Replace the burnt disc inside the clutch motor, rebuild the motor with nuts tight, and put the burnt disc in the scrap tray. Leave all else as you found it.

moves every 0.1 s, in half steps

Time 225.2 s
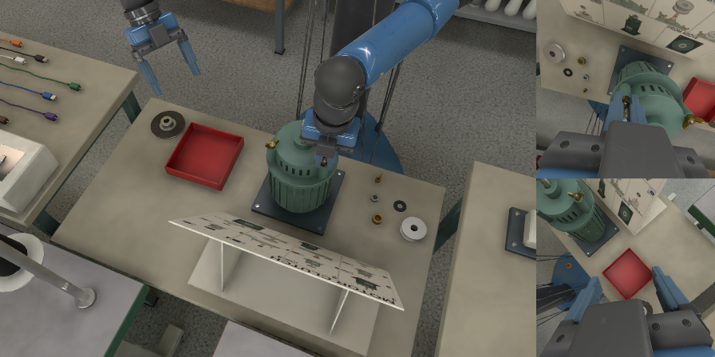C560 R448653397530587460420500440081e495620464 L523670358500600500403500525012e578610416

L499498502500520500500
L499498502500558500500
L499498502498582499500
L499498502498588499500
L502498501500586500500
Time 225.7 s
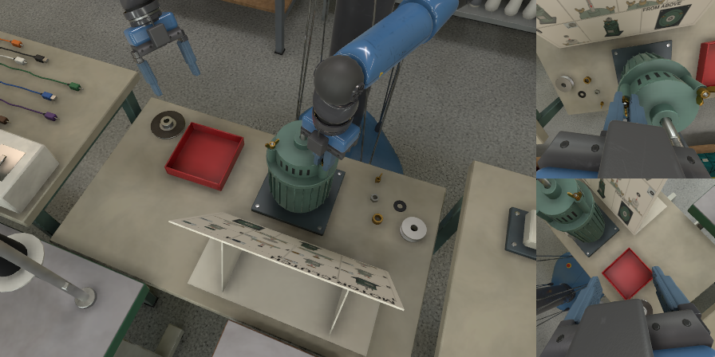C560 R448653397530587460420500440081e495620464 L523670358500600500424500565012e578611416

L502498501500576500500
L502498501500570500500
L502498501498570499500
L502498499498570499500
L502498499498568499500
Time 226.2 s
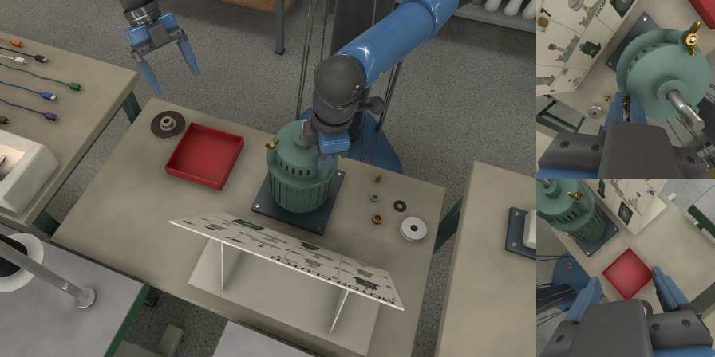C560 R447653397530587460420500440081e495620464 L523670358500600500486500599012e578611416

L502498499498568499500
L502498499498570499500
L502498499498556499500
L503498497498530499500
hold
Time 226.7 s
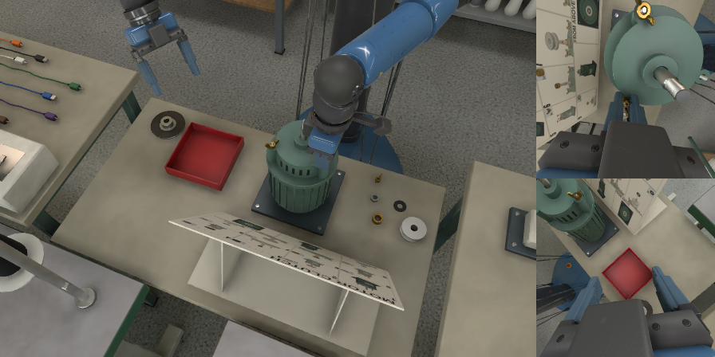C560 R447653397530586460420500440081e495620464 L523670359500600501539499592012e578611416

hold
L502500501500500500500
hold
hold
hold
L500500500500500500500
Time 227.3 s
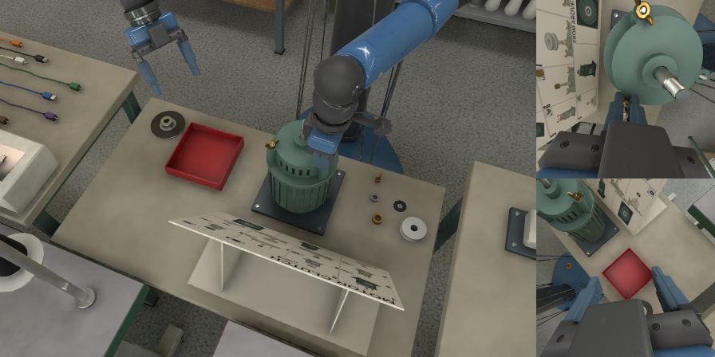C560 R448653397530587460420500440081e495620464 L523670359500600501539499592012e578610416

hold
hold
hold
L502500501500502500518
hold
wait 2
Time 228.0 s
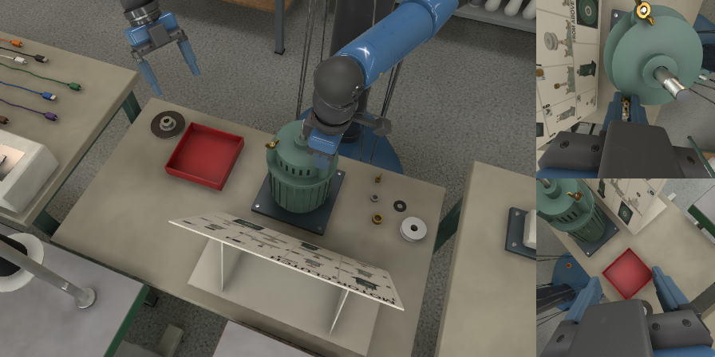C560 R448653397530587460420500440081e495620464 L523670359500600501539499592022e578610416

hold
L500498500
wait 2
L498498499
L501488498498502499500
L502476499498504499500
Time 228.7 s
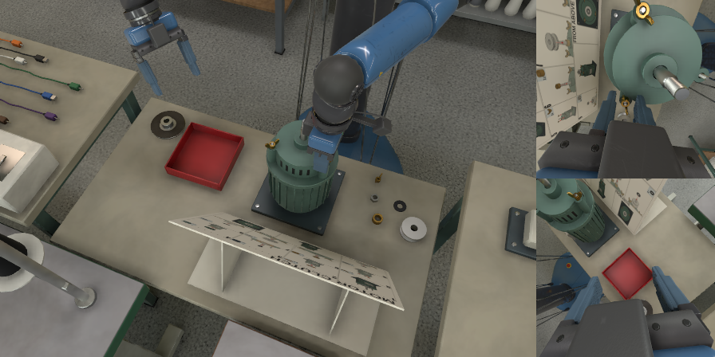C560 R448653397530587460420500440081e495620464 L523670359500600501540499592030e578610416

L502474499
L504476501500498500500
L524486511500482500500
L551498525500462500500
L577506537500442500500
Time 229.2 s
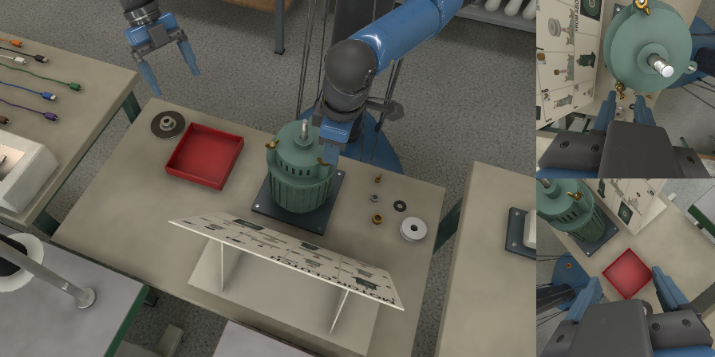C560 R447653397530587460420500440081e495620464 L527664360500600500532500595030e582613420

L593512544500426500500
L597522547500416500500
L593534546500412500500
L584550539500418500500
L571564534501430498500
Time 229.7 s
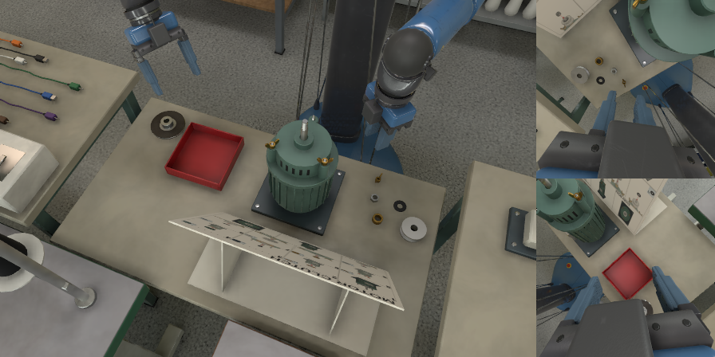C560 R448653397530586460420500440081e495620464 L554672374499600500452500588030e601620438

L557580527501458498500
L544594521
L529602515
L518606509
L507604504
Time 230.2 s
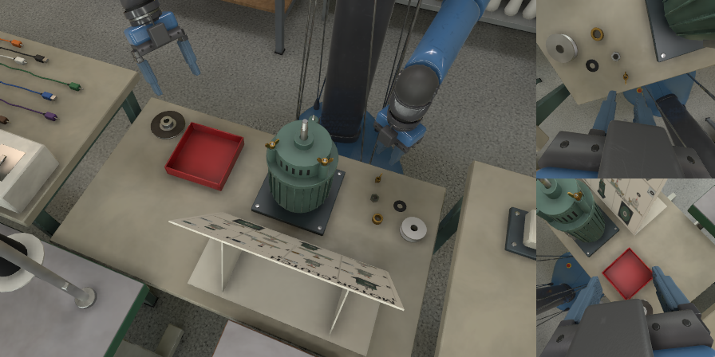C560 R448653397530587460420500440081e495620464 L564699379500600500437500578030e605620445

L502598501
L500578500
L500554500
L500526500
hold
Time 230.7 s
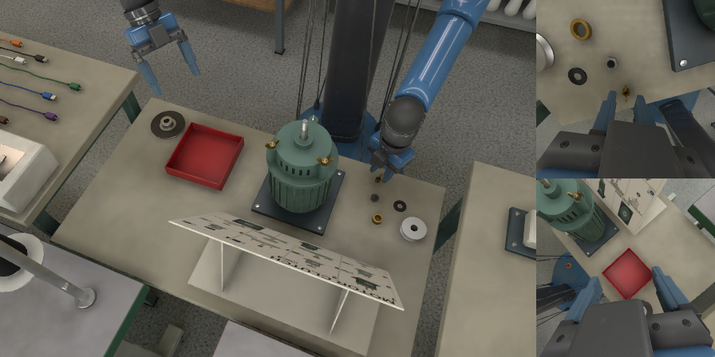C560 R448653397530587460420500440081e495620464 L565718379500600500437500578030e602620438

hold
L499520502
L499540502500502500500
L500536500
L500524500
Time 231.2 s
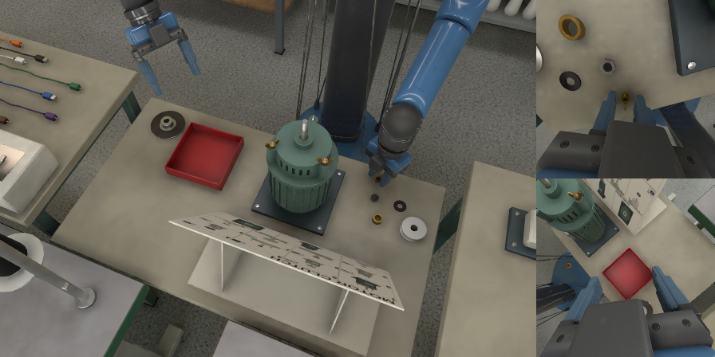C560 R448653397530587460420500440081e495620464 L565724380500600500438500578030e599619435

L500512500
L500502500
hold
L501500502500502500470
L500500500
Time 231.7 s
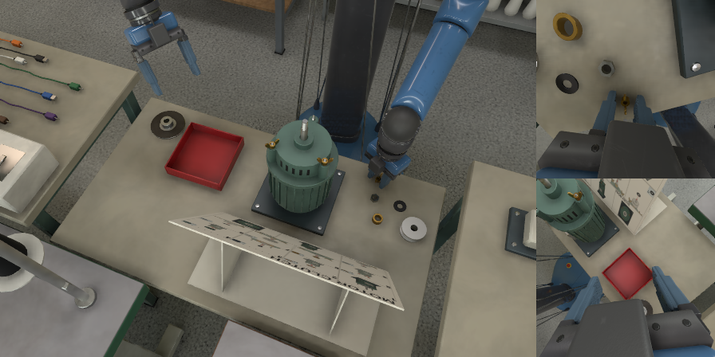C560 R448653397530587460420500440081e495620464 L565726380500600500438500579030e599619434

hold
hold
hold
hold
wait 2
L500488500
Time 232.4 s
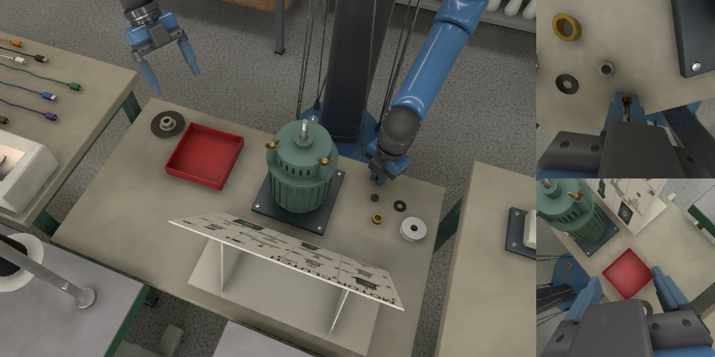C560 R448653397530587460420500440081e495620464 L565726380500600500438500579012e599619434

L500474500
L500450500
L499426502
L500410500
L500404500
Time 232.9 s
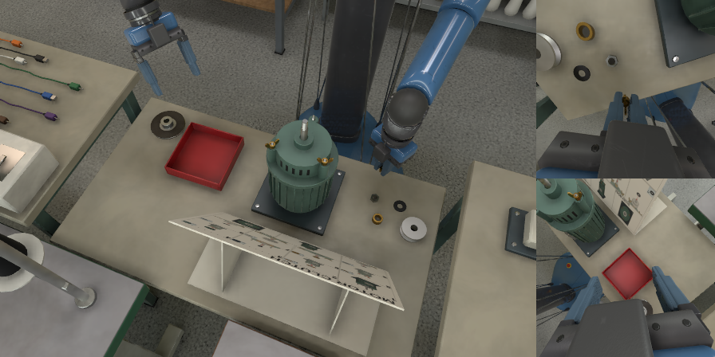C560 R448653397530587460420500440081e495620464 L564712380500600500438500579012e604620442

L498402501
L493402502
L484402504
L474406505
L458412507
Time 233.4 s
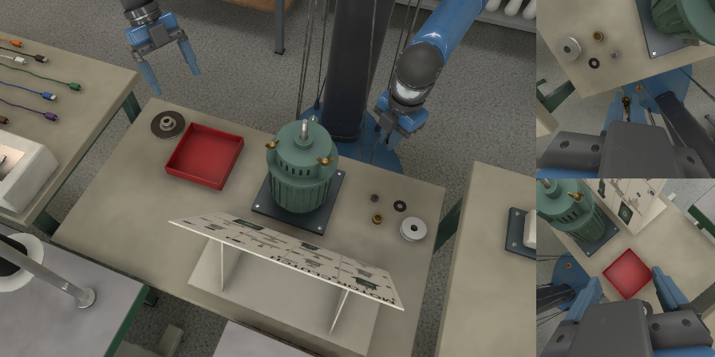C560 R448653397530587460420500440081e495620464 L561683380500600499438500579012e607620446

L443420508
L428432512
L416446515
L409462517
L406474516
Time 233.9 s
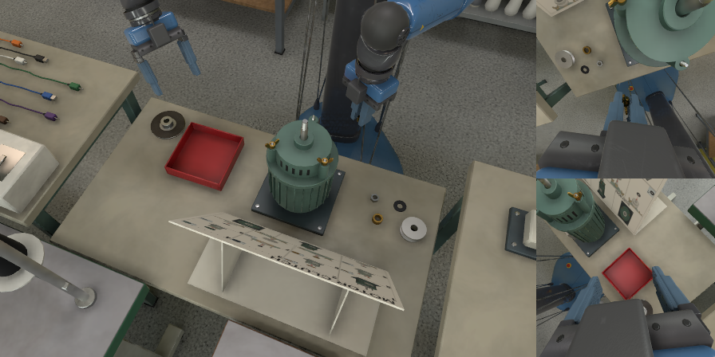C560 R448653397530587460420500440081e495620464 L541666384501600500439501579012e598620438

L406484516
L412490516
L430494513
L452496509
L477498506
